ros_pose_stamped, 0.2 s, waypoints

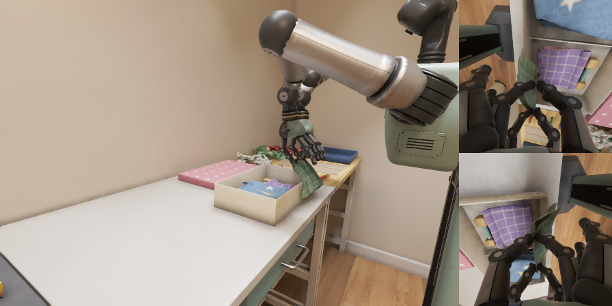R 405 -24 155, -16 11 -98, -99 -3 16, 0, tips 0 -11 145, 23 77 145, 0 5 147, -23 78 145. L 406 62 157, -16 -12 -98, 99 0 -16, 0, tips 0 10 145, 23 -78 145, 0 -8 145, -23 -78 145. Base. Camera 96 970 352, 54 -82 -19, -83 -56 5
right_pose: {position: {x: 0.4047, y: -0.0235, z: 0.1549}, orientation: {x: 0.711, y: -0.696, z: -0.096, w: 0.020}}
right_gripper: {position: 0.0000}
right_thumb: {thumb_x: 0.0000, thumb_y: -0.0114, thumb_z: 0.1450}
right_index: {index_x: 0.0230, index_y: 0.0775, index_z: 0.1447}
right_middle: {middle_x: 0.0000, middle_y: 0.0053, middle_z: 0.1467}
right_ring: {ring_x: -0.0230, ring_y: 0.0778, ring_z: 0.1449}
left_pose: {position: {x: 0.4057, y: 0.0622, z: 0.1572}, orientation: {x: -0.700, y: -0.707, z: 0.100, w: 0.016}}
left_gripper: {position: 0.0000}
left_thumb: {thumb_x: 0.0000, thumb_y: 0.0101, thumb_z: 0.1445}
left_index: {index_x: 0.0230, index_y: -0.0781, index_z: 0.1448}
left_middle: {middle_x: 0.0000, middle_y: -0.0075, middle_z: 0.1455}
left_ring: {ring_x: -0.0230, ring_y: -0.0776, ring_z: 0.1450}
base: {forward: 0.0000, left: 0.0000, turn_left: 0.000}

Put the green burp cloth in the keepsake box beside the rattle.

right_pose: {position: {x: 0.4239, y: -0.0239, z: 0.1437}, orientation: {x: 0.709, y: -0.696, z: -0.106, w: 0.033}}
right_thumb: {thumb_x: 0.0000, thumb_y: 0.0040, thumb_z: 0.1382}
right_index: {index_x: 0.0230, index_y: 0.0776, index_z: 0.1446}
right_middle: {middle_x: 0.0000, middle_y: -0.0183, middle_z: 0.1339}
right_ring: {ring_x: -0.0230, ring_y: 0.0774, ring_z: 0.1451}
left_pose: {position: {x: 0.4249, y: 0.0622, z: 0.1457}, orientation: {x: -0.698, y: -0.707, z: 0.112, w: 0.029}}
left_thumb: {thumb_x: 0.0000, thumb_y: -0.0046, thumb_z: 0.1377}
left_index: {index_x: 0.0230, index_y: -0.0777, index_z: 0.1449}
left_middle: {middle_x: 0.0000, middle_y: 0.0130, middle_z: 0.1346}
left_ring: {ring_x: -0.0230, ring_y: -0.0777, ring_z: 0.1449}
base: {forward: 0.0000, left: 0.0001, turn_left: 0.000}
